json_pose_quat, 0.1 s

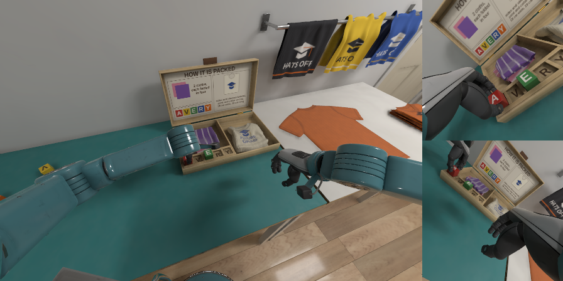R 447 -154 898, 0 0 -100, 91 42 0, 31, tips 15 24 124, 21 70 125, 4 70 126. L 507 164 849, 0 0 -100, -86 -52 0, 27, tips 15 -26 124, 21 -67 125, 4 -68 125. Base. Head 10 47. Camera 161 13 1327, 68 12 -73, 17 -99 0
{"right": {"position": [0.447, -0.154, 0.898], "rotation": [0.001, -0.539, -0.842, -0.002], "gripper": 0.031, "thumb": [0.015, 0.024, 0.124], "index": [0.021, 0.070, 0.125], "middle": [0.004, 0.070, 0.126]}, "left": {"position": [0.507, 0.164, 0.849], "rotation": [0.002, 0.871, -0.492, 0.001], "gripper": 0.027, "thumb": [0.015, -0.026, 0.124], "index": [0.021, -0.067, 0.125], "middle": [0.004, -0.068, 0.125]}, "base": [0.000, 0.000, 0.000], "head": [0.169, 0.815]}

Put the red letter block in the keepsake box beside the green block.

{"left": {"position": [0.507, 0.163, 0.848], "gripper": 0.012, "thumb": [0.016, -0.041, 0.120], "index": [0.020, -0.057, 0.122], "middle": [0.004, -0.063, 0.123]}}
